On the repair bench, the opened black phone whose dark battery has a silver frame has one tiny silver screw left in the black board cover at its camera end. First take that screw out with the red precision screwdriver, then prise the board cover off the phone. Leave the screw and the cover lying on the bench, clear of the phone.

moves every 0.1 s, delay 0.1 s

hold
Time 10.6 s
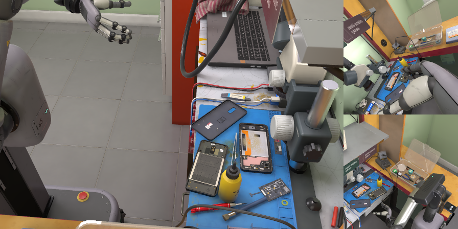C544 R473595429597521513508525403081t513490603i518589604m503590605r489590602e427557378

hold
hold
Re501497501
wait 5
Rr500499500
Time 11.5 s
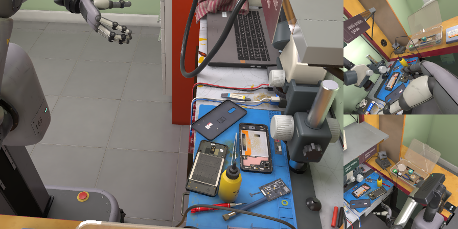C544 R473595429597521513508525403081t513490603i518589604m503590605r489590602e428556379

Ri501500500m501500500r500483501
Ri502500500r501456489
Rm502500500r502447464
Rr502465456
Rr501488467
hold
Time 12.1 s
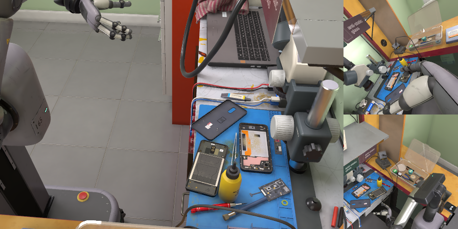C544 R473595429597521513508525403081t513490603i520589604m505590605r491534565e428556379

Rr500500495
R501501497t500504501i500494501m500496500
R505508479497497504500t500512501i500485501m500488500
R511517459495495508500m500488500
R515523442493493511500t500512500i500489500m500488500
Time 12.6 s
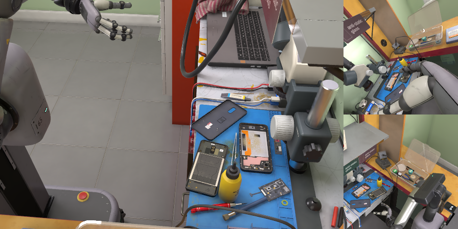C544 R473596426596523514509523403070t513497605i520578606m505582605r491534556e429555374

R517527435492493513500t500511500i500489500m500488500
R516528434491492513500t500513500i500488500m500488500
R516528434491492513500t500513500i500489500m500488500
R516528434491492513500t500511500i500495500m500488500
R517528434492492513500t500509500i500494500m500495500
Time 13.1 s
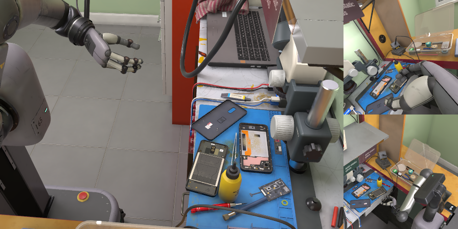C544 R480607400589540521516514402035t513515605i520561606m505563605r491534556e436555348

R520526437492493513500t500503500m500495500
R524524441491492513500i500499500m500499500
R530522443491492513500t501507498i500495499m500494498r500500499
R533521445491492513500t500502500i500499500m500499500
R529518450493494511500t500507499i500495499m500496499
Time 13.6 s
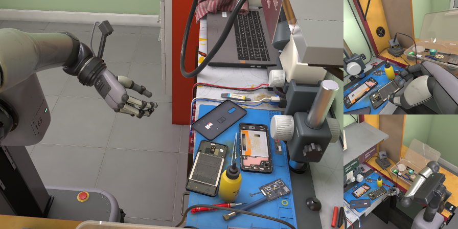C544 R490618376578558524526506404020t513523604i520556605m505556605r491534555e436563320

R522516456494495509500t499498501i500501500m500501501
R517514462495496507500
R514515463495496507500
R512520457494495509500m500501500
R508528451493494512500
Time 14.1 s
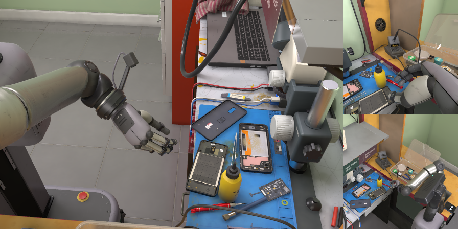C544 R498625358568569524532502405021t512522605i520556605m505556605r491534555e431573305

R503534454492494515500
R499538461491495518500
R505537470491495520500
R512534477491496521500
R512524484494497515500
